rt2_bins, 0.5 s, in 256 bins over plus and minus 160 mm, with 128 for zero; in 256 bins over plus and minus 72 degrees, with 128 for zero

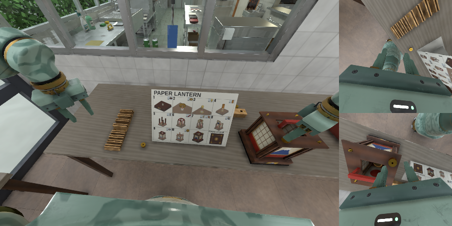R 360 -415 1062, 2 -1 -100, -50 86 -1, 46. L 354 339 1104, -1 0 -100, 65 -76 0, 46. Base. Camera 126 6 1418, 64 5 -77, 8 -100 0

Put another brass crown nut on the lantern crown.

0 122 163 177 128 129 128 149 138 71 54 128 127 158 149 128 128 128
